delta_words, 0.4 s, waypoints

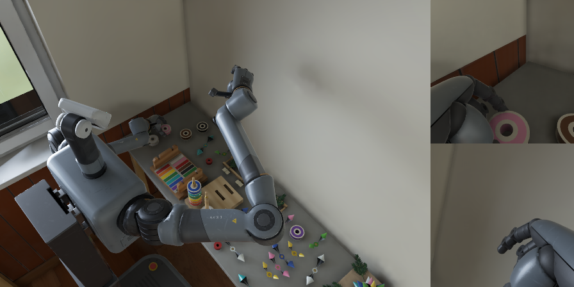R 52 865 950, -25 79 56, 38 -45 81, 48, tips 17 2 124, 27 90 125, 6 44 75, -13 41 66. L -271 1434 1237, 48 87 8, 15 0 -99, 34, tips 15 -10 124, 26 -79 125, 6 -44 70, -13 -40 62. Camera 1479, 0 78 62, 100 1 0

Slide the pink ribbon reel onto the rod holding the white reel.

R right 0 open 1t500500500i500500500m500501499r500500500 L right 50 up 74 near 7 tipaway 1 cw 11 close 15t503479498i499520497m500500496r500499496
